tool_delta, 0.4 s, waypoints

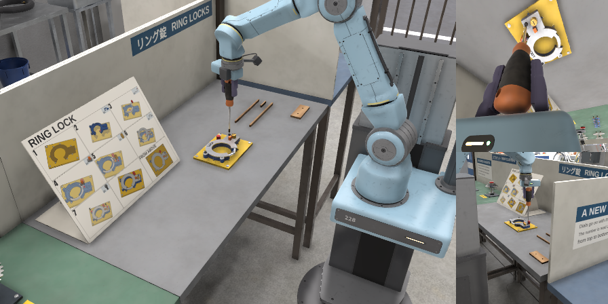R 16 636 1300, 2 100 2, 71 0 -71, 33. Camera 1679, 0 55 83, 100 0 0

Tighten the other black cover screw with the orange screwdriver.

R512494501505500401491
